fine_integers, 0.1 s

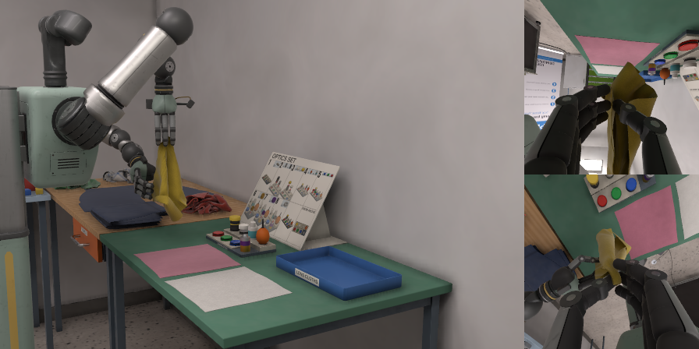R 390 16 350, 0 0 -100, -35 -94 0, 0, tips 0 -2 140, 23 11 147, 0 14 149, -23 11 146. L 368 79 176, -1 -91 -42, 100 -1 1, 0, tips 0 10 144, 23 -11 146, 0 -8 143, -23 -11 146. Base. Camera -323 -1808 566, 50 85 -17, 86 -51 0
38995,1648,34973,-30907,5503,-64,0,0,-155,14047,2303,1123,14703,0,1371,14934,-2303,1107,14626,36801,7879,17604,15348,15110,-9704,0,0,986,14443,2303,-1128,14647,0,-784,14252,-2303,-1110,14636,0,0,0

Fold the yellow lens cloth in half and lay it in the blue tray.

38996,1653,34979,-30907,5503,-64,0,0,178,13878,2303,1112,14699,0,218,14490,-2303,1049,14661,36798,7881,17604,15348,15111,-9704,0,0,428,14166,2303,-1155,14615,0,285,13741,-2303,-1133,14604,0,0,0
